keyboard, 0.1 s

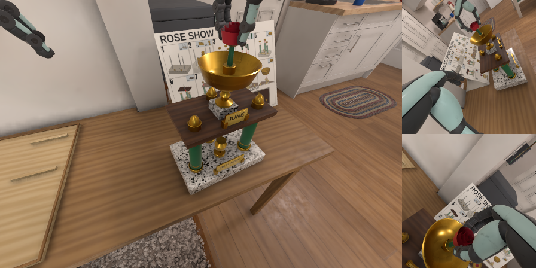R 46 58 253, 0 100 -1, -44 1 90, 25, tips 13 18 104, 20 56 106, 5 56 105. L -210 64 127, 3 100 0, -55 2 -84, 81, tips 12 25 95, 18 -103 96, 4 -103 97. Base. Head 0 21. Camera 374, 0 73 68, 100 0 0

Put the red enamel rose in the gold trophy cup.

R> f1 s1 x15
